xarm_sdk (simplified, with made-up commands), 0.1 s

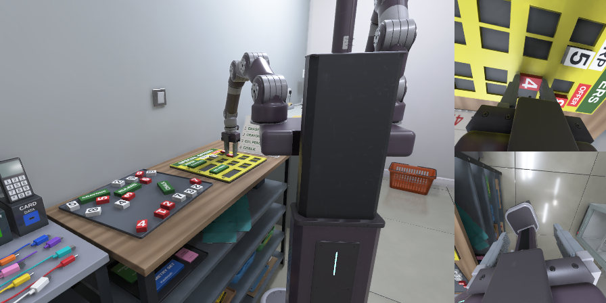R 293 -231 239, 0 0 -100, -21 -98 0, 94. L 493 359 29, 0 0 -100, 50 87 0, 42. Base. Camera -842 252 457, 95 9 -30, 9 -100 -2
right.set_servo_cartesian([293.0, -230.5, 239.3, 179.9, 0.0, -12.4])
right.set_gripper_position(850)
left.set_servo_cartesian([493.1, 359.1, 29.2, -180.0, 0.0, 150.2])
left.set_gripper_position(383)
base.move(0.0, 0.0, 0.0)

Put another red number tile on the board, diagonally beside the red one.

right.set_servo_cartesian([293.4, -230.4, 239.2, 179.9, -0.1, -12.4])
left.set_servo_cartesian([493.2, 359.0, 29.2, -180.0, 0.0, 150.2])
left.set_gripper_position(483)
